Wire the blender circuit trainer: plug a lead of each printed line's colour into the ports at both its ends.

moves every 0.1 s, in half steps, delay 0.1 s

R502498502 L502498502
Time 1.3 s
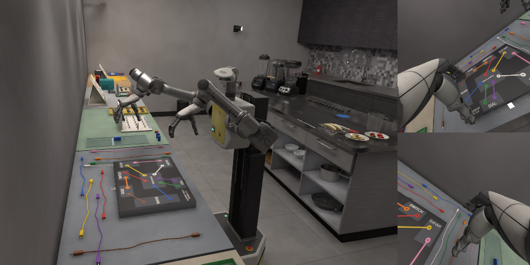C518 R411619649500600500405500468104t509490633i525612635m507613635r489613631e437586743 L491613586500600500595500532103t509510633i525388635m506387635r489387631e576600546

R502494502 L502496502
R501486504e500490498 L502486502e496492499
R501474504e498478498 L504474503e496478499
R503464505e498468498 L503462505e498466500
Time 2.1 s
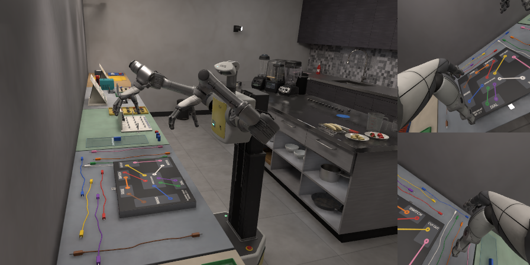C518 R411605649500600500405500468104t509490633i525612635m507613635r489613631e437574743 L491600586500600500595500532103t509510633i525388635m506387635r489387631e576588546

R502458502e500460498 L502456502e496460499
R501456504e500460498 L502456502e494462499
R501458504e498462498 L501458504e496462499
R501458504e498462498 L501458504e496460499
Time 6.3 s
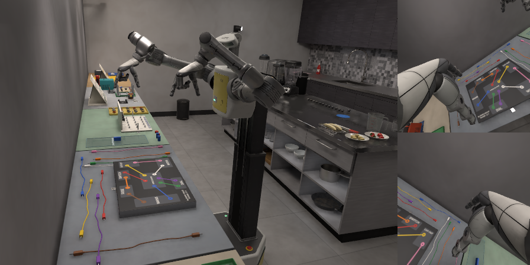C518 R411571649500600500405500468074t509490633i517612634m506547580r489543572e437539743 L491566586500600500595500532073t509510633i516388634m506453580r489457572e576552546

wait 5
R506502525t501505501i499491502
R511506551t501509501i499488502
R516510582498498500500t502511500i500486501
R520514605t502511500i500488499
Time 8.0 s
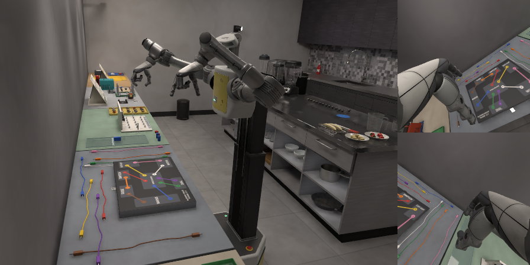C518 R422580708500600495407499463023t515522623i517576624m506547580r489543572e455546810 L491566586500600500595500532073t509510633i516388634m506453580r489457572e577553546

R524520634498496498500t500504500
R524520634498496498500t501504500
R524518626t499499500i500495499r500500499
R522514612498498498500t500508498i501488496m500500497r500500497
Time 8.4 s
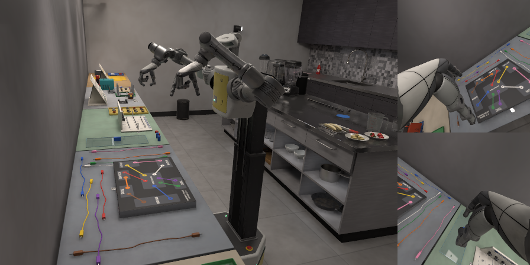C518 R427585736502600494408499460016t516527622i518573624m506547580r489543572e484540833 L491565587500600500595500532073t509510633i516388634m506453580r489457572e576553546

R519512589t500501500i500499500m501500500r500500499
R511508561t500502500i499504501m500500501r500500501
R505504531i499507502
Rr500500501
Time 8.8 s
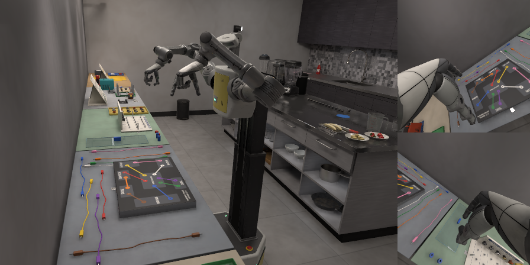C518 R430587753503600493409500460013t516529622i518571623m507547580r489543571e502532837 L491565586500600500595500532073t509510633i516388634m506453580r489457572e576553546

hold
hold
hold
hold
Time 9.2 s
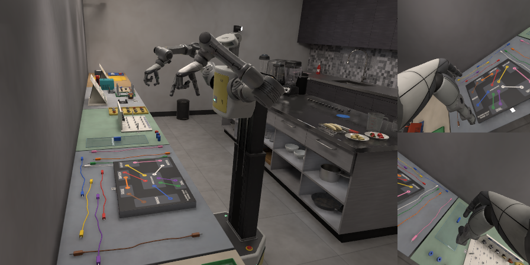C518 R429588753503600493409500460014t516529622i518572624m507547580r489543572e503532837 L491566586500600500595500532073t509510633i516388634m506453580r489457572e576553546

R506498501
R508498501
hold
hold
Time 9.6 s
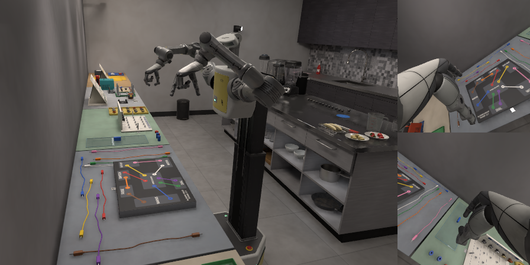C518 R430587753503600493409500460014t516529622i518572624m507547580r489543572e503531837 L491566586500600500595500532073t509510633i516388634m506453580r489457572e576553546

hold
hold
B501497494
B502492484
B503486473
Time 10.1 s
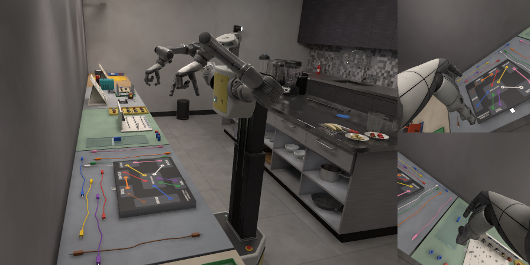C518 R431587757503600494408500461014t516529622i518572624m507547580r489543572e505531840 L489566588500600500595500530073t509510633i516388634m506453580r489457572e572553547

B504481462
B505475452
B506471443
B507467435
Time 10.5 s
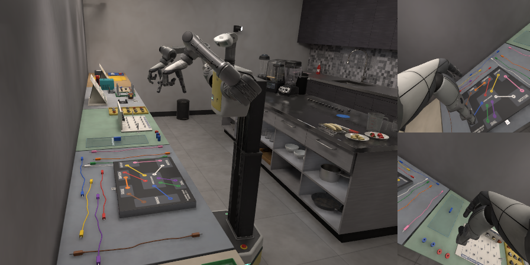C518 R433587780502600493404500472014t516529622i518572624m507547580r489543572e515531851 L472566606500600500598500519073t509510633i516388634m506453580r489457572e554553553

R504498503 B507464428
B507461423
B507460421
B508459419
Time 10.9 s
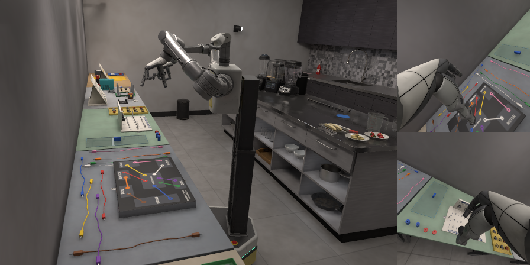C518 R445587821501600493400500493014t516529622i518572624m507547580r489543572e539531872 L446566643500600500600500498073t509510633i516388634m506453580r489457572e517553573

B508459420
B507460422
B507462425
B506465431
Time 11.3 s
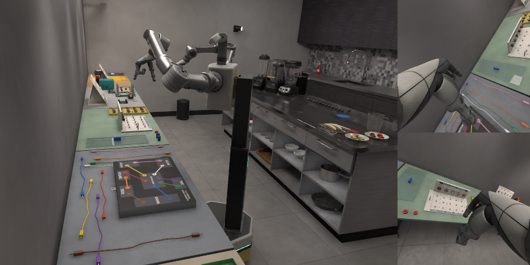C518 R472588867499600493402500519014t516529622i518572624m507547580r489543572e580531894 L426566696501600500596499472073t509510633i516388634m506453580r489457572e473553613

B506469438
B505473446
B505478456
B504483466
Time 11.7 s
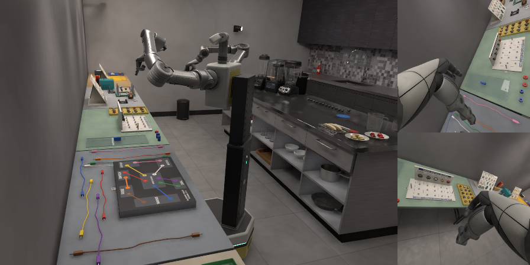C518 R493588890497600493406500534014t516529622i518572624m507547580r489543572e601531899 L422565727500600499591500458073t509510633i516388634m506453580r489457572e457552635

B503488477
B501494489
hold
hold
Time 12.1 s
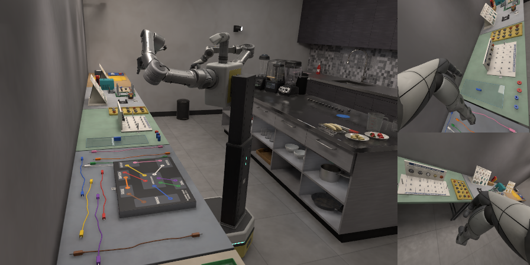C518 R501588898497600493408500539014t516529622i518572624m507547580r489543572e612531901 L421565739500600499588500453073t509510633i516388634m506453580r489457572e450553648

hold
hold
hold
hold
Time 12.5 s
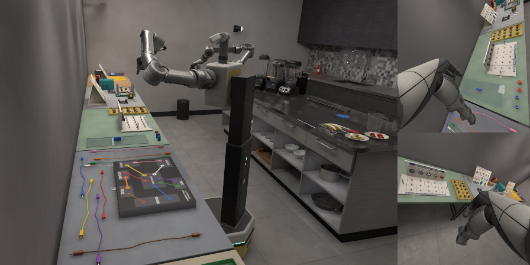C518 R501587897497600493408500539014t516529622i518572624m507547580r489543572e612531901 L421566738500600500588500453073t509510633i516388634m506453580r489457572e449553648

hold
hold
hold
hold
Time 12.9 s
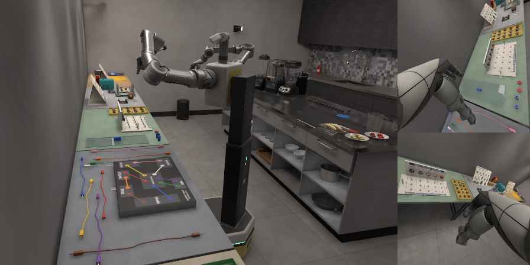C518 R501587897497600493408500539014t516529622i518572624m507547580r489543572e612531901 L421566738500600500588500453073t509510633i516388634m506453580r489457572e450553648

hold
hold
L506500503505498497500
L508502510509496494500
L511502516517494487500e495510503
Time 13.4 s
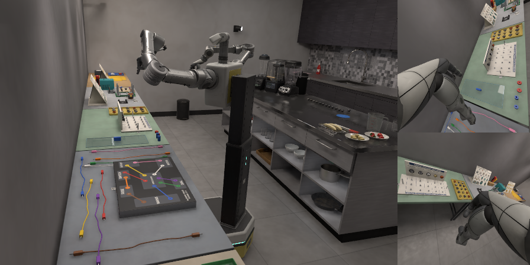C518 R501587897497600493408500539014t516529622i518572624m507547580r489543572e612531901 L421566738501600501589499453073t509510633i516388634m506453580r489457572e449553648

L516502525522492482500e496510501
L519502532529488477500e493518505
L524500537534484470500e491528503
L525496541540480460500e493528503
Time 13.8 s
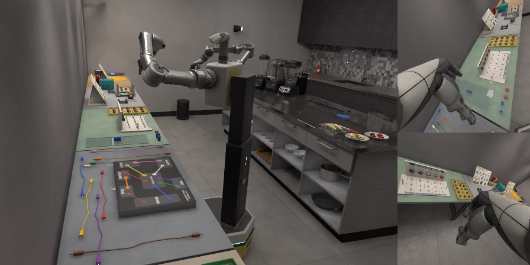C518 R501587897497600493408500539014t516529622i518572624m507547580r489543572e612531901 L424566744513598517591495459073t509510633i516388634m506453580r489457572e449555648

L526490545543478453500e494530501
L526482547548474446500e496536499
L524474545550470436500e496544499
L519464542552466426500e498546498
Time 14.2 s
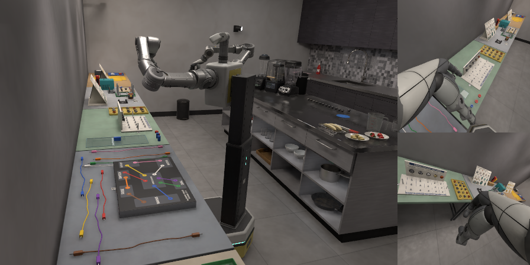C518 R501587897497600493408500539014t516529622i518572624m507547580r489543572e612531901 L431563757541574554591471471073t509510633i516388634m506453580r489457572e447564648

L510454536551462418500e498548502
L499448530551460408500e502550498
L484442520551460397500e504556499
L466440506551460387500e509558497
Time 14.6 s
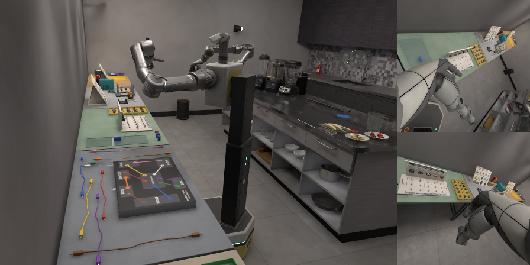C518 R501587897497600493408500539014t516529622i518572624m507547580r489543572e612531901 L433552766551525582572434476073t509510633i516388634m506453580r489457572e448571648

L447444492550462379500
L427452477550464369500
L411462462549468363500
L400480447550472359500e525564494
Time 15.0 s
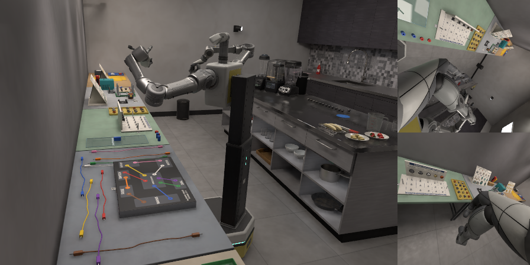C518 R501587897497600493408500539014t516529622i518572624m507547580r489543572e612531901 L418537764509454588497411454073t509510633i516388634m506453580r489457572e452586647

L388500433551476355500e530566493
L382522420555482353500e534566494
L382542410560484350500e540564493
L386566402565488353500
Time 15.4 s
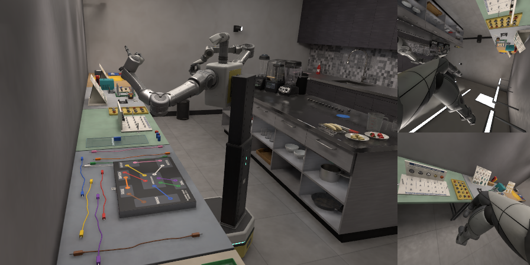C518 R501587897497600493408500539014t516529622i518572624m507547580r489543572e612531901 L394537751447450568442463428073t509510633i516388634m506453580r489457572e457595645

L391584393570488358500
L393602385576484361500e548556492
L396614376581474368500
L400626366583462379500
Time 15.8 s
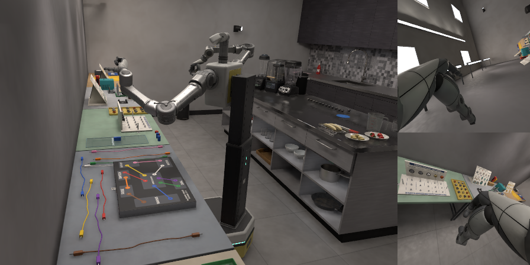C518 R501587897497600493408500539014t516529622i518572624m507547580r489543572e612531901 L368556728413501548462561430073t509510633i516388634m506453580r489457572e467606643

L415634363578454392500
L435638364570448407500e534538502
L456636370566444418500e530530501
L476632374562442426500
